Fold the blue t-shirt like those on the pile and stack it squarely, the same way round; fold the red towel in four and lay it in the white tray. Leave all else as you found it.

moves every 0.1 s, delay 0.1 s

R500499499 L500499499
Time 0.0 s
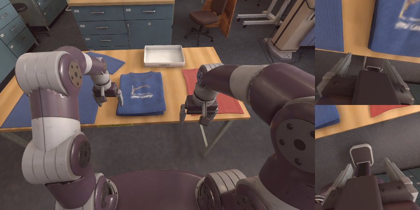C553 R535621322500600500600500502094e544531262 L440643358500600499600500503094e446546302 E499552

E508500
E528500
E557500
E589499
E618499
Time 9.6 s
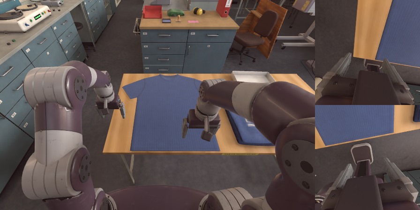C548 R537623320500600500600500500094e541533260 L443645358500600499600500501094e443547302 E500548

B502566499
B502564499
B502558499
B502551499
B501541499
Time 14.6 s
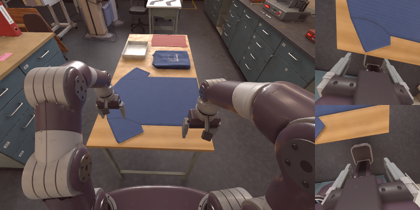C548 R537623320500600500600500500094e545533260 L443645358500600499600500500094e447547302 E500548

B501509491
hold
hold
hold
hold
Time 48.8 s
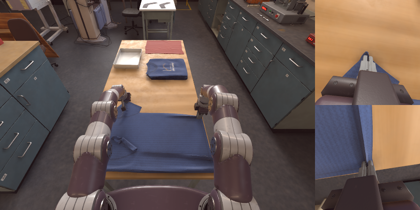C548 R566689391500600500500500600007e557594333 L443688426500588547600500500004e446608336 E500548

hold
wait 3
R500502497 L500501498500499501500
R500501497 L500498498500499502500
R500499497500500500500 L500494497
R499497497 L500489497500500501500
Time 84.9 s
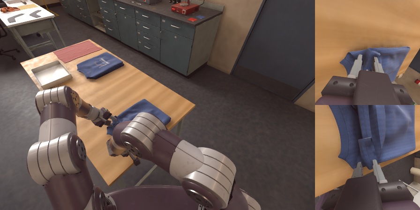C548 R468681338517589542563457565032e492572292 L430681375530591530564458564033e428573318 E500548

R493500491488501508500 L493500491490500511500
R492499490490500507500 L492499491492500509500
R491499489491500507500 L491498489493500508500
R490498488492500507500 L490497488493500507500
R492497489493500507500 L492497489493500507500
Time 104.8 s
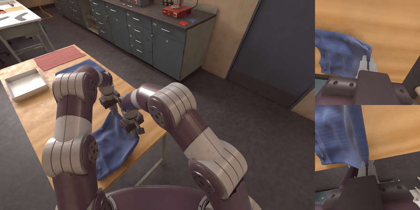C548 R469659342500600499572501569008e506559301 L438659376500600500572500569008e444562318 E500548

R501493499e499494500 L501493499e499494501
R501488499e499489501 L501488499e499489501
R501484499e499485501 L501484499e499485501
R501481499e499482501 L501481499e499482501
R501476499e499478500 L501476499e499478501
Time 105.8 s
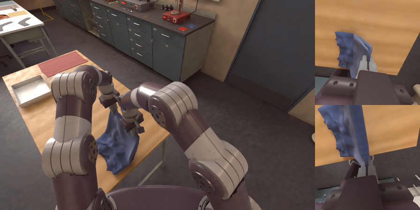C548 R469657342500600500572501569008e507558300 L438657376500600500572500569008e444562318 E500548

R501476499e500478500 L501475499e499477500
R501476499e500478500 L501475499e500478500
R501477499e499479501 L501478499e499479501
R501477499e499478501 L501477499e499479501
R502477499e499478500 L501476499e499478501
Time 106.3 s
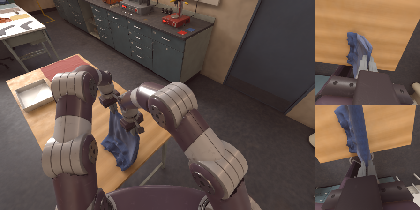C548 R469657343500600500572501569008e507558300 L438657376500600500572500569008e444562318 E500548

R502476499e500478500 L501475499e500478500
R501477499e499479500 L501477498e500479501
R501477499e499479500 L501477499e500479501
R501477499e499479500 L501477499e499479501
R501478499e499479501 L501478499e500479501
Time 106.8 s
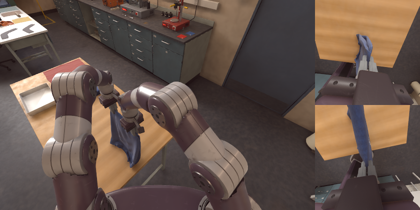C548 R469657343500600500572501569008e507558300 L438657376500600500572500569008e444562317 E500548

R501477498e499478500 L501477499e500479500
R501476498e500478500 L501476499e500479500
R501477499e500479500 L501476498e500479500
R502479499e499480501 L502478498e500480501
R502479499e499480501 L501478499e500480501
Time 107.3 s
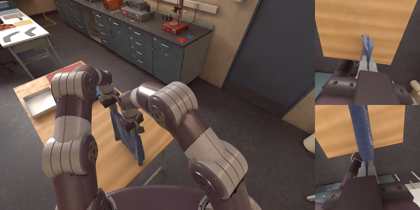C548 R469657342500600500572501569008e507559300 L438657376500600500572500569008e444563317 E500548

R501477499e499479500 L501477499e499480501
R501477499e499479500 L501477499e499479501
R501477498e499479500 L501477499e500478501
R501479498e499480501 L501479498e500480501
R501481499e498481502 L502481498e500482502
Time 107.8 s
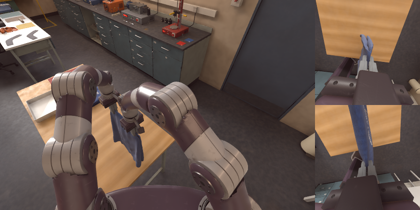C548 R469657342500600500572501569008e507558300 L438657376500600500572500569008e444562317 E500548

R502486499e498485502 L502485499e499485503
R502490499e499490501 L501490499e499490502
R501495499501500500500
L501497499
hold
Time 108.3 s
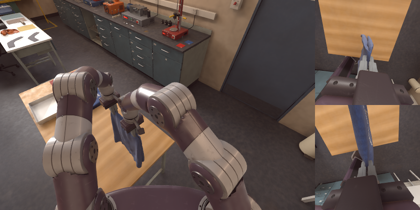C548 R469659342500600500572500570008e506559300 L438659376500600500572500569008e444562318 E500548

hold
hold
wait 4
B501497503
B503490510
B506480519
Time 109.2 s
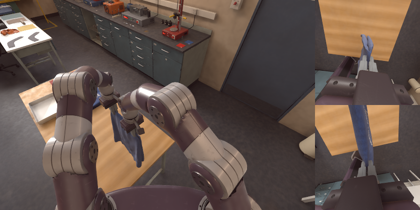C548 R469659342500600500572500569008e507559300 L438659376500600500572500569008e445562318 E500548

B510469529
B513460538
B516452546
B519445552
B521440557
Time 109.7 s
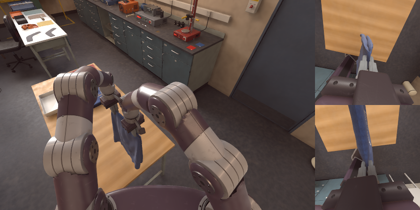C548 R470659343500600500572500569008e508559301 L439659376500600500572500569008e446562319 E500548

R500499499 B522437561
B523436563
B523435563
B522437561
B521439559
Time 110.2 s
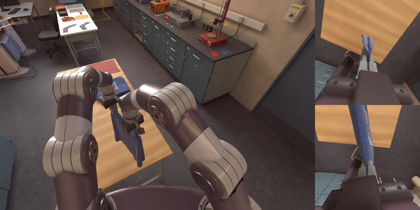C548 R469659343500600500572500569008e508559302 L438659376500600500572500569008e446562318 E500548

B520444554
B517451547
B514459539
B511468531
B507477522
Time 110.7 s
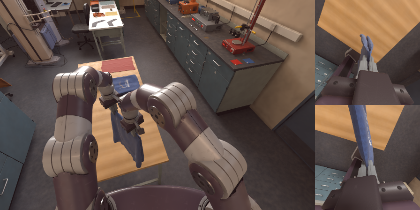C548 R469659342499600500572500569008e506559300 L437659376499600500572501569008e444562318 E500548

B503488512
B501495505
B501495506
B501490512
B502483519
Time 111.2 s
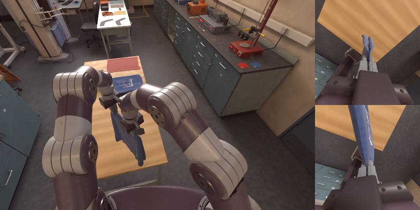C548 R470659342500600500572500569008e508559301 L438659376500600500572500569008e446562318 E500548

B503477526
B504472533
B505467538
B506461545
B507456551
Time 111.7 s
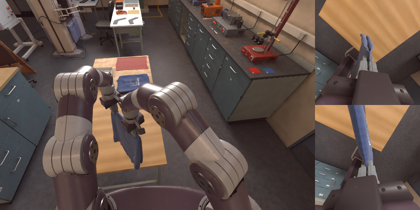C548 R470658343500600500572500569008e508559301 L438659376500600500572500569008e445562317 E500548

B508451557
B509447561
B510443566
B511440570
B512436575
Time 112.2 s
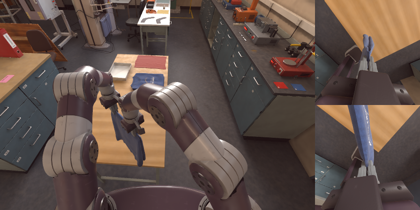C548 R470658343500600500572500569008e509559301 L438659376500600500572500569008e446562318 E500548

B512433578
B513431581
B514429583
B514428584
B514427585
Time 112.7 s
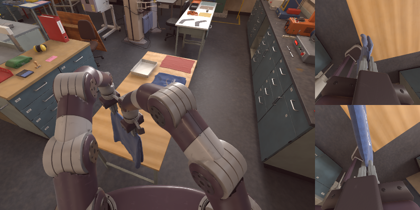C548 R470658343500600500572500569008e507559301 L438659376500600500572500569008e445563319 E500548

B514425587
B514425587
B514425587
B515426587
B514427586
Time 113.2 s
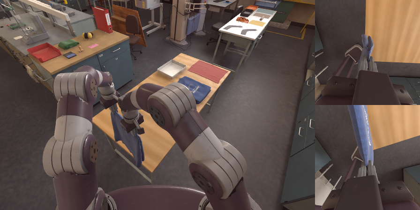C548 R469658343500600500572500569008e508559302 L438659376500600500572500569008e446563318 E500548

B514429583
B513431580
B513433578
B511437574
B511440570
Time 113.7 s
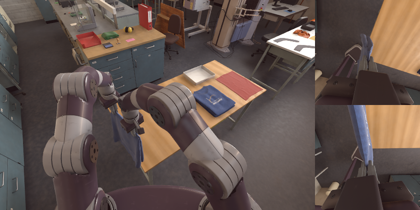C548 R469659343500600500572500569008e507559301 L438659376500600500572500569007e445562317 E500548

B510443566
B509447562
B508451557
B507456551
B506461546
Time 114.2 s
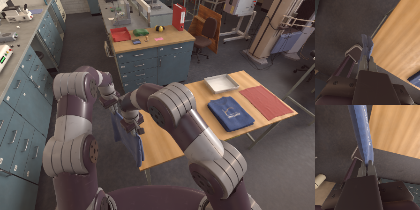C548 R469659343500600500572500569008e506559301 L438659376500600500572500569007e444562318 E500548

B505466540
B504472533
B504477527
B503482520
B501488513
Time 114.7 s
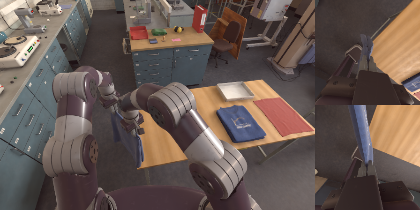C548 R469658342500600500572500569008e506559300 L437659376500600500572500569007e444562318 E500548

B500494506
B501497502
B501494501
B502488501
B504482502
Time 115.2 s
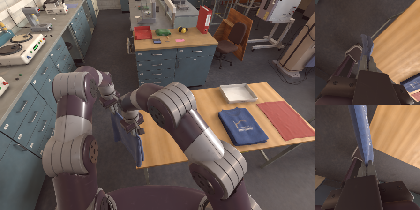C548 R470659342500600500572500569008e509559301 L438659376500600500572500569007e447562318 E500548

B505475503
B506469503
B507463504
B508459505
B509454505
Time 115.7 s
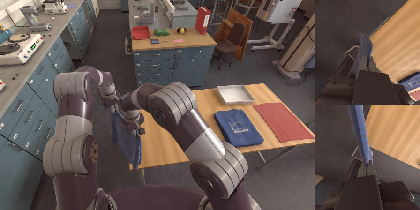C548 R470659343500600500572500569008e509559301 L438659376500600500572500569007e447562318 E500548

B510449505
B511444506
B511441507
B512438508
B513434508
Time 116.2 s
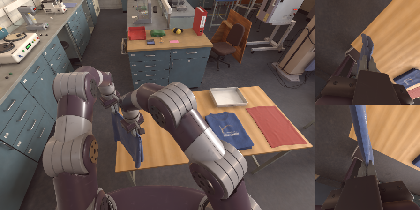C548 R470659342500600500572500569008e510559301 L438659376500600500572500569007e448562318 E500548

B514431508
B514429508
B514428508
B514427508
B515425508
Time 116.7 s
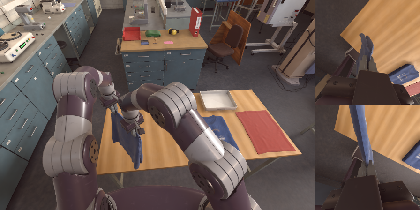C548 R470659342500600500572500569008e510559301 L438659376500600500572500569007e448562319 E500548

B515426508
B515425509
B514427509
B514429508
B514431507
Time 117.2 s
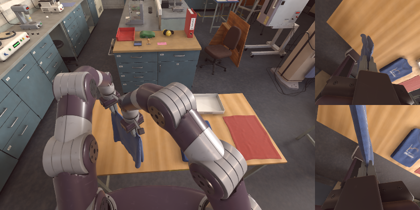C548 R469659342500600500572500569008e509559301 L438659376500600500572501569007e447562318 E500548

B513432508
B512436508
B512439507
B511443506
B511446506
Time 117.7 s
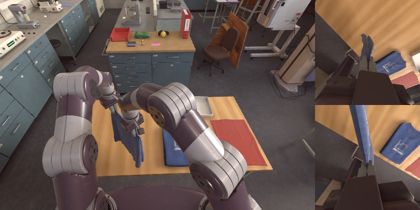C548 R469658342500600500572500569008e509559301 L438659376500600500572500569007e447562318 E500548

B510451505
B509456505
B507462504
B506467504
B505472503
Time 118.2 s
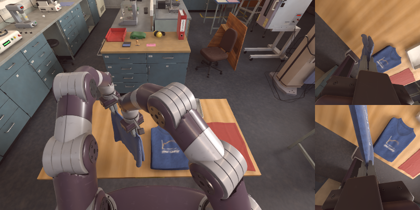C548 R469659342499600500572500569008e505559300 L437659375499600500572501569007e443562318 E500548

B504478503
B503484502
B502491501
hold
hold
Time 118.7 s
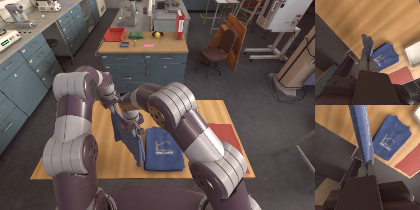C548 R469658342499600500572500569008e505559300 L437659376499600500572501569007e443562318 E500548

hold
hold
hold
hold
hold
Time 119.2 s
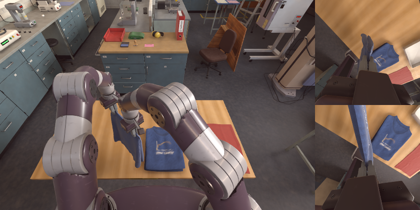C548 R470659342500600500572500569008e507559300 L438659376500600500572500569007e445562318 E500548

hold
hold
hold
hold
hold
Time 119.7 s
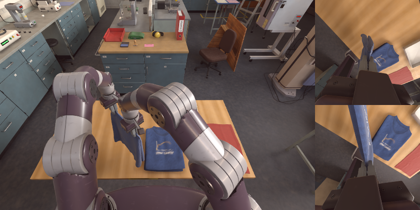C548 R470659342500600500572500569008e507559300 L438659376500600500572500569007e445562318 E500548

hold
hold
hold
hold
hold
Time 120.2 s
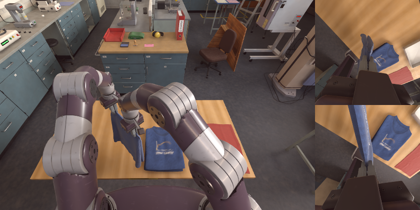C548 R469659342500600500572500569008e506559300 L438659376500600500572500569007e444562318 E500548

hold
hold
hold
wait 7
R503499499 L502498499
R505498500500499500500 L503498499501499500500
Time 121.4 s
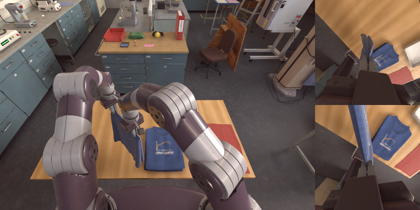C548 R470659342500600500572500569008e506559300 L438659376500600500572500569007e445562318 E500548

R507498502501498500500 L505497500501498500500
R509497503501497500500 L507497500501497500500
R511497504502496500500 L508496501502496500500
R514496506502496500500 L509496501502496500500
R516496507502496500500 L510495502502495500500
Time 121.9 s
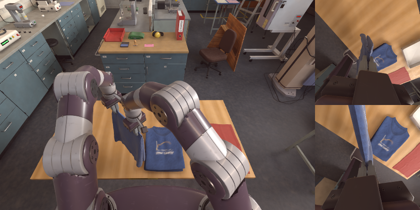C548 R473658345500600502569499573008e509557300 L440658377500600502569499572007e446561317 E500548

R517495509503495500500 L512495502503495500500
R519495510503494500500 L513495503503494500500
R521495511503493499500 L514494504503493499500
R522495514504493499500 L515494505504493499500
R523495515504492499500 L517494506504493499500
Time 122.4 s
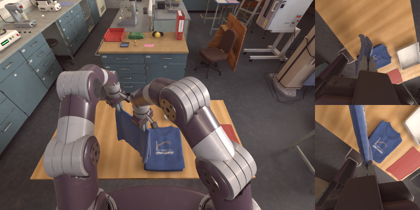C548 R482656350499600506562495578008e513555301 L446656378500600506562495579007e448560317 E500548

R525494517504492499500 L518494507504492499500
R526494520505491500500 L519494508505491499500
R527495522505491499500 L519495509505491499500
R527496523505491499500 L519495509505491499500
R526496524506491499500 L519496511506491498500
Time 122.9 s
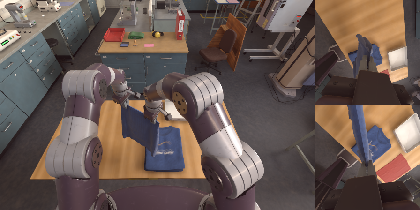C548 R496654362499599514548488587008e522554304 L455654384499599515548488587007e454559316 E500548

R525497525506491498500 L519497512506491498500
R523498525506491498500 L518498512505491498500
R522499526506491498500 L517498512505491498500
R521498527506491498500 L517499514506491497500
R521499528506492498500 L517499515506492497500
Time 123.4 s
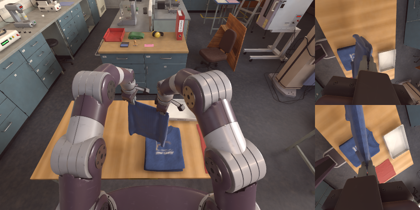C548 R508653376498597524532478592008e528556309 L465653391499597524532478592007e459562317 E500548

R520499529506492498500 L517499516505492497500
R519500530506492498500 L516499516505492497500
R517500530506493498500 L515499517506493497500
R516501530506493497500 L515500518506493497500
R515501529505493497500 L514501518505493497500
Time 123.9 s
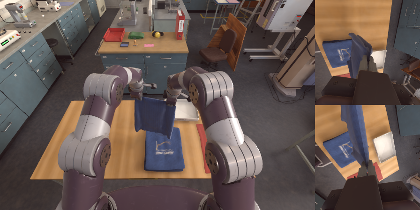C548 R518653392498595532518469593008e532562316 L473653400500595532518468593007e463567320 E500548

R514501528505494498500 L513501517505494497500
R513501527505495498500 L511500516505494497500
R510501524505495498500 L510500516504495497500
R508501522504495498500 L509501514504496498500
R507501521504496498500 L508502513504496498500
